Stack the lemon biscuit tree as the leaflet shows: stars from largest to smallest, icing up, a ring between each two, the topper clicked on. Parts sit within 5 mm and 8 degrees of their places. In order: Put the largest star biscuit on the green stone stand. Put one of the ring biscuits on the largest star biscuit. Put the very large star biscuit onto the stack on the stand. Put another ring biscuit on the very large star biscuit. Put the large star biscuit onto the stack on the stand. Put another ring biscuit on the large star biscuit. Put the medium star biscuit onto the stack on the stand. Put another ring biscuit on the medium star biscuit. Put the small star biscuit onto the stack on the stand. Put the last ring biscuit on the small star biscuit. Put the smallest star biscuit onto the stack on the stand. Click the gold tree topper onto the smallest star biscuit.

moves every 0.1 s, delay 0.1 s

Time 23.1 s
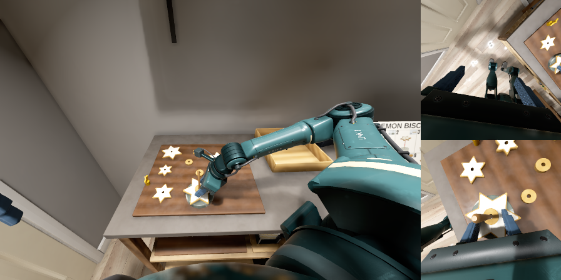C536 R489615329452587512523500597046e586543328 L409558266500600499585500553110e386494196 E468536

R500480501
R499464503500502499500
R497451506500505498527
R492445514499507498500e493478503
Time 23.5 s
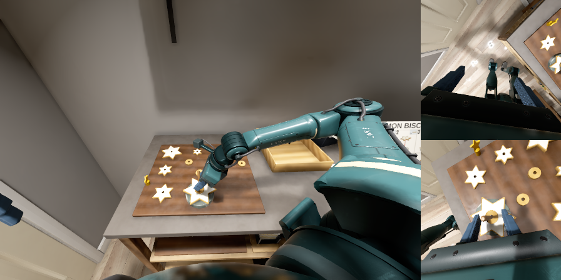C536 R488603330452587513526500597047e587540327 L409558266500600499585500553110e385494196 E468536

R485449525499508497500
R476469539499509496500
R469492549498510496500
R467512552498511497500e454497519
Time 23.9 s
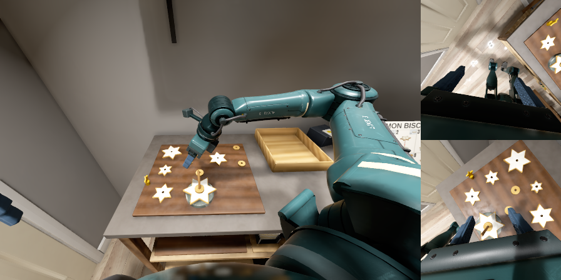C536 R480586344459589517538500593073e580531331 L409557266500600499585500553110e386494197 E468536

R467523552499512497500e452502517
R469531550499512497500e451507514
R470536548498511497500
R471538547499510497500
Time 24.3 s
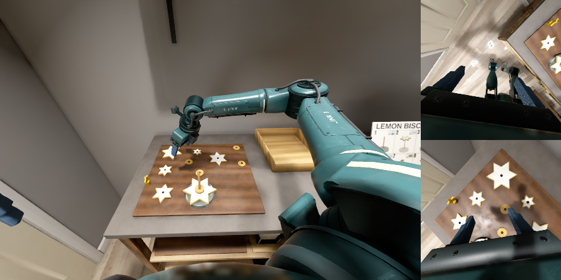C536 R467596366467592520553501585073e560532338 L409558266500600499584501553110e385494197 E468536

R473539545499510497500
R476539538499508498500
R481537529500506499500
R490530518
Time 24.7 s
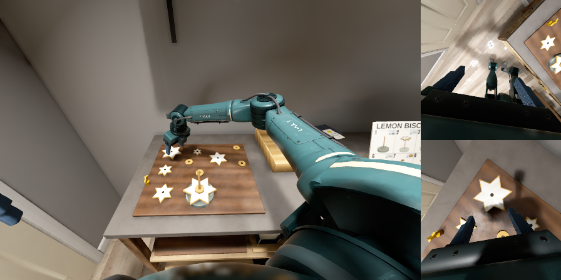C536 R456612383473594521564501577073e538541340 L409557266500600499585500553110e386494196 E468536

R497521508501501500500
R500511502
R501505500
hold
